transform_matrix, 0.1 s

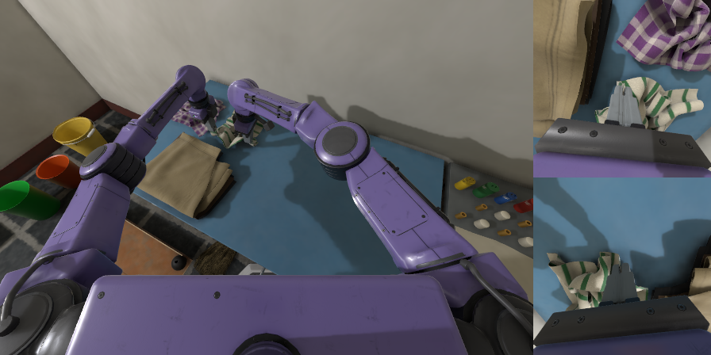R 615 69 866, 8 2 -100, -93 37 -7, 3. L 675 217 867, 6 -6 -100, 93 -36 8, 3. Base. Head 0 60. Camera 118 1 1435, 50 0 -87, 0 -100 0
right matrix: -0.363 -0.928 0.081 0.615 -0.931 0.366 0.023 0.069 -0.051 -0.067 -0.996 0.866; gripper: 0.003
left matrix: 0.367 0.929 0.057 0.675 0.930 -0.363 -0.061 0.217 -0.036 0.075 -0.997 0.867; gripper: 0.003
base: 0.000 0.000 0.000
head: 0.000 1.047

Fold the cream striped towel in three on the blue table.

right matrix: -0.335 -0.938 0.095 0.610 -0.942 0.337 0.008 0.051 -0.039 -0.087 -0.995 0.910; gripper: 0.005
left matrix: 0.345 0.936 0.076 0.667 0.938 -0.341 -0.053 0.205 -0.024 0.089 -0.996 0.910; gripper: 0.001
